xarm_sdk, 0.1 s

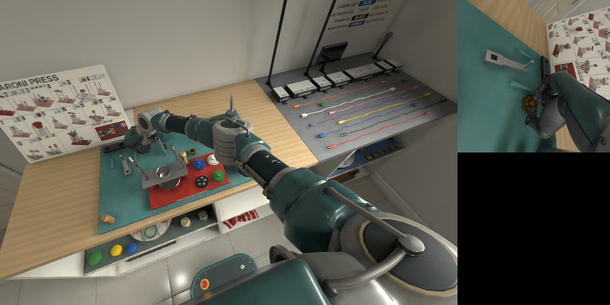R 669 162 18, 17 -1 -99, 34 94 5, 2, tips 18 34 106, 19 58 107, 6 44 68, -10 40 59, -21 40 54. Base. Camera 122 -26 639, 53 -20 -83, -36 -93 0
arm.set_servo_cartesian([669.1, 162.3, 18.4, 177.0, 9.2, 159.8])
arm.set_gripper_position(18)
arm.move_thumb(17.7, 33.8, 105.9)
arm.move_index(18.7, 58.0, 107.4)
arm.move_middle(6.3, 43.7, 67.6)
arm.move_ring(-9.7, 40.2, 59.3)
arm.move_little(-21.2, 40.1, 53.7)
base.move(0.0, 0.0, 0.0)

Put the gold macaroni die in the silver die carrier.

arm.set_servo_cartesian([669.0, 162.8, 25.5, 176.9, 9.2, 159.7])
arm.set_gripper_position(2)
arm.move_thumb(17.9, 39.5, 103.6)
arm.move_index(19.0, 51.2, 104.2)
arm.move_middle(6.3, 43.7, 64.6)
arm.move_ring(-9.7, 41.2, 57.3)
arm.move_little(-21.2, 41.1, 51.8)
